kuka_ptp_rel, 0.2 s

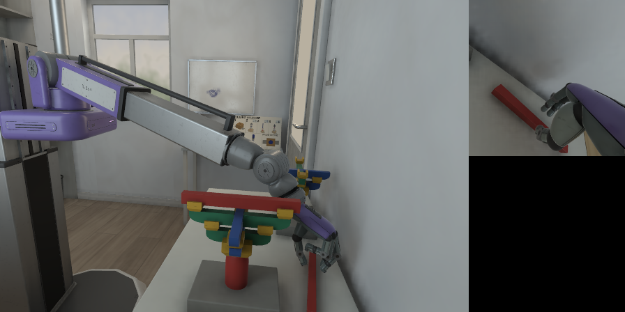R joints 31 75 313 0 -37 -14, 803 -449 800, -5 -14 -99, 94 -34 0, 26, tips 15 27 122, 24 68 123, 6 68 123, -9 32 78, -18 32 70. Torso joints 711. Base. Camera 593 -934 1149, 5 97 -23, 100 -4 4

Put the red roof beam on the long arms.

PTP_REL {A1 -0.01, A2 -0.85, A3 1.6, A4 -0.59, A5 1.36, A6 0.24}
GRIP(26.2)
